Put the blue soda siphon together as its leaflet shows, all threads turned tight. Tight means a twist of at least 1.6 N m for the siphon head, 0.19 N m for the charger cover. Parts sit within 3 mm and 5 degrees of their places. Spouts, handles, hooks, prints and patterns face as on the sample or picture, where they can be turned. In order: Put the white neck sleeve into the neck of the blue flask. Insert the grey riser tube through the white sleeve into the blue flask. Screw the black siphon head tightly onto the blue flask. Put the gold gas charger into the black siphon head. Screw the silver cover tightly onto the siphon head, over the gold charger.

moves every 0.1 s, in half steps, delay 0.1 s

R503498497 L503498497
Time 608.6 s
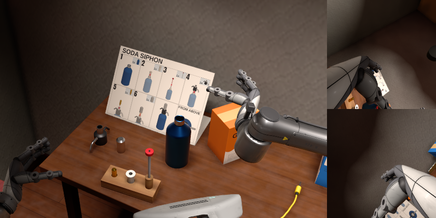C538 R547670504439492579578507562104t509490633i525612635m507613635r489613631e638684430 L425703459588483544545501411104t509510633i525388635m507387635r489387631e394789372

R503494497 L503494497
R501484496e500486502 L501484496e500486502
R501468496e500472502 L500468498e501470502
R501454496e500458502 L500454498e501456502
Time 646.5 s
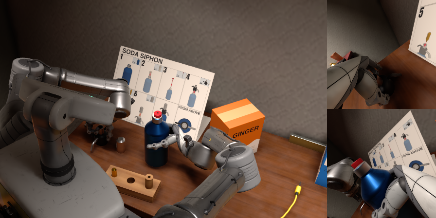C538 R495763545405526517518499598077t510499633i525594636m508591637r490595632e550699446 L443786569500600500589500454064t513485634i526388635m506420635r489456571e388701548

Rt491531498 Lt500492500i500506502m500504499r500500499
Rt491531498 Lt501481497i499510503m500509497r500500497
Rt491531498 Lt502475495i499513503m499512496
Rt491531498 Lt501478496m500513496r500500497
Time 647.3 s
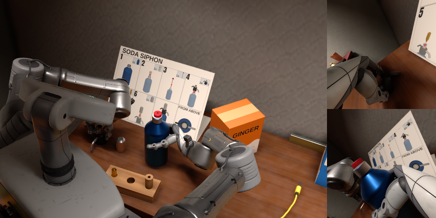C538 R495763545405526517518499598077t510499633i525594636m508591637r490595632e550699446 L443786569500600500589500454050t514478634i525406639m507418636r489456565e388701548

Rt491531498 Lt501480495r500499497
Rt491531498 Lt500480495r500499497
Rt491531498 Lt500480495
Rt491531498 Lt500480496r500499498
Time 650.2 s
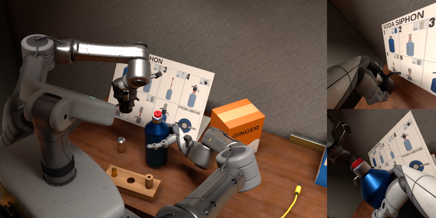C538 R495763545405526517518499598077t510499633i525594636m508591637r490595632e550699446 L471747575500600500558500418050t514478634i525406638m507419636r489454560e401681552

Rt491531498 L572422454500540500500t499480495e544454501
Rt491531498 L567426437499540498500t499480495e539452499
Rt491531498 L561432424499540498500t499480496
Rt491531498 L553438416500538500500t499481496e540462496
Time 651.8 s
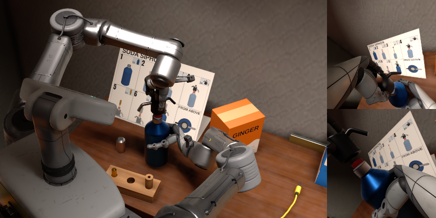C538 R495763545405526517518499598077t510499633i525594636m508591637r490595632e550699446 L499723544500600500532500405049t514478634i525406638m507419636r489454560e428657549

Rt491531498 Lt498481496e518488492
Rt491531498 Lt498481496
Rt491531498 L500496496t498480495
Rt491531498 Lt498480495
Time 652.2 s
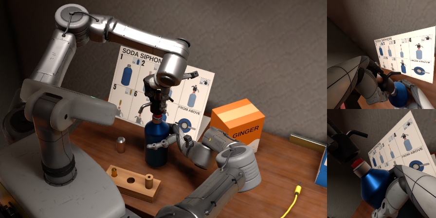C538 R495763545405526517518499598077t510499633i525594636m508591637r490595632e550699446 L499723544500600500546500411050t514478634i525406638m507419636r489454560e431652547

Rt491531498 L499498494503500501500t498480495
Rt491531498 L500502489504500500500t498481496e512496497
Rt491531498 L500510489504500498500t498481496e513492495
Rt491531498 L499516492t498481496e511494495
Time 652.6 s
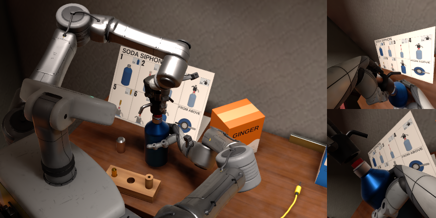C538 R495763545405526517518499598077t510499633i525594636m508591637r490595632e550699446 L499724543500600502546501411050t514478634i525406638m507419636r489454560e433651546

Rt491531498 L498524494502500499500t498480495e514498496
Rt491531498 L498532496t498480495e517496495
Rt491531498 L500532496t498480495e517498495
Rt491531498 L500522496t498481496m500520493
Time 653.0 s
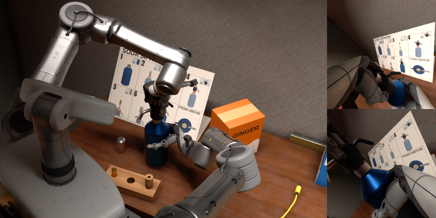C538 R495764545405526517518500598077t510499633i525594636m508591637r490595632e550699446 L499731543501600502546502411049t514478633i525406638m507419636r489454560e435650545

Rt491531498 L500508496500516500500t498481496
Rt491531498 L498500496500540500500t498481496
Rt491531498 L496496495500564500500t498481496
Rt491531498 L494496496500582500500t498481496e426502514
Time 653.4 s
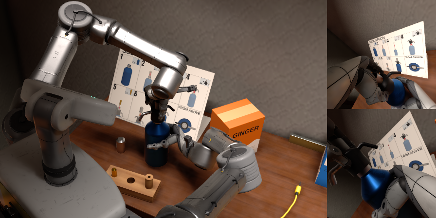C538 R495764545405526518518499598077t510499633i525594636m508591637r490595632e550700446 L499732543501600502523502403049t514478634i525406638m507419636r489454560e430649546

Rt491531498 L494498496500592500500t498481496
Rt491531498 L497498497500594500500t498481496
Rt491531498 L497498499499594498500t498481496
Rt491531498 L499498498499594498500t498481496
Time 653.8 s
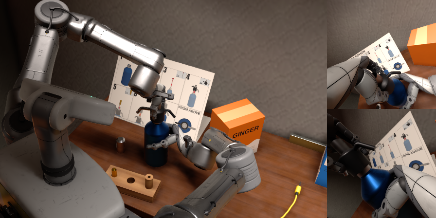C538 R495764545405526518518499598077t510499633i525594636m508591637r490595632e550700446 L498733543501600501459501409049t514478634i525406638m507419636r489454560e411650548

Rt491531498 L497498497499596498500t498481496e406508494
Rt491531498 L497498497499596498500t498481496
Rt491531498 L497498499499588498500t498481496
Rt491531498 L499498498499576498500t498481496
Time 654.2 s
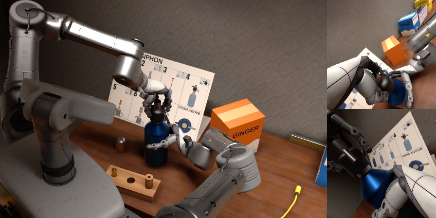C538 R494763545405526518518499598077t510499633i525594636m508591637r490595632e550700445 L498733544501600500412501452049t514478634i525406638m507419635r489454560e395651547

Rt491531498 L500496500499552498500t498481496m499520494
Rt491531498 Lt498481496
Rt491531498 L501498497497506499500t498480496
Rt491531498 Lt498480496
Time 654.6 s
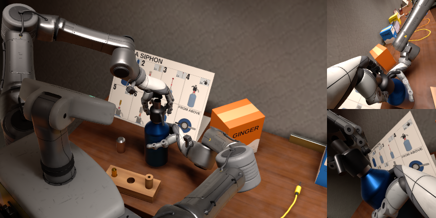C538 R495763546405527518518499598077t510499633i525594636m508591637r490595632e550699446 L498733544502600499404502473049t514478634i525406638m507419636r489454560e391653546

Rt491531498 Lt498480496
Rt491531498 Lt498481496m500519494
Rt491531498 Lt499491499m500509498
Rt491531498 L500496496t500501500m500501500
Rt491531498 L499484494501492502500i500499500m500499500
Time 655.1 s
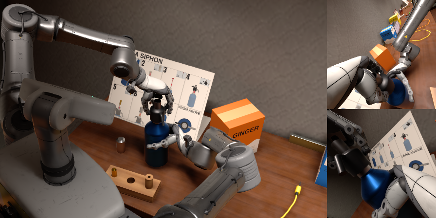C538 R495764546405527517518500598077t510499633i525594636m508591637r490595632e550699446 L498732544502600499404501473051t514480634i525406638m507419636r489454560e391653546

Rt491531498 L501466493503476503500
Rt491531498 L504456494503464503500t500500499i500498501m500500499
Rt491531498 L503458492501462502500t500501500i500498501m500499500
R500494496t491531498 L501472493501450502500t499505500i500495500m500495500r500501501e533470497
